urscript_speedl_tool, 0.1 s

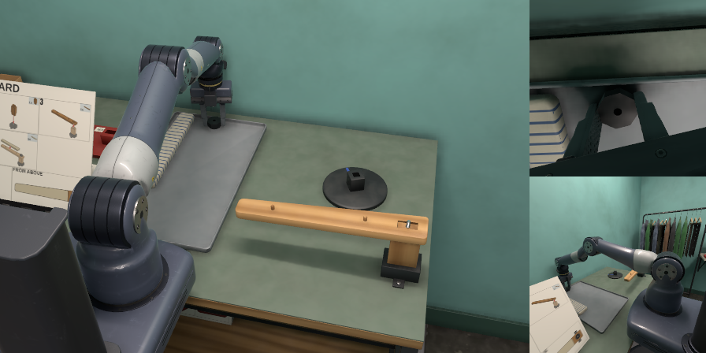R -166 987 1426, 0 100 0, 100 0 -2, 39. Base. Camera 1008, -1 64 77, 100 2 0

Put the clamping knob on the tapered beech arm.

speedl(in_tool([0.000, 0.000, 0.000, 0.00, 0.00, 0.00]), a=5)
rq_move(252)
set_base([0.000, 0.000, 0.00])
